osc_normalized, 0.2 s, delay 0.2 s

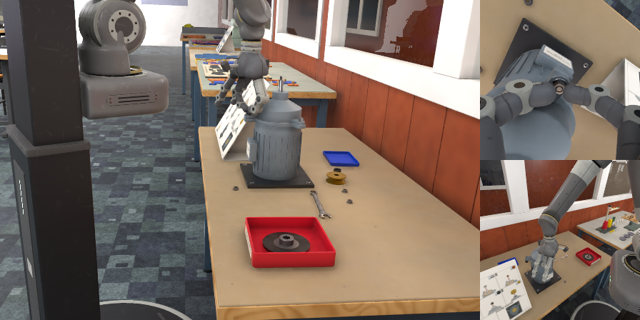R 482 49 207, 0 0 -100, -2 100 0, 6, tips 0 -17 158, 30 119 162, 0 13 160, -30 120 161. Base. Camera -317 -1035 488, 55 77 -31, 82 -57 4

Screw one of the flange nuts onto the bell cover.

[-0.002, 0.001, -0.002, 0.000, 0.001, -0.652, 1.00, 0.000, 0.000, 0.000, 0.000, -0.027, 0.014, 0.000, -0.003, -0.006, 0.000, -0.035, 0.019, 0.000, 0.000, 0.000]
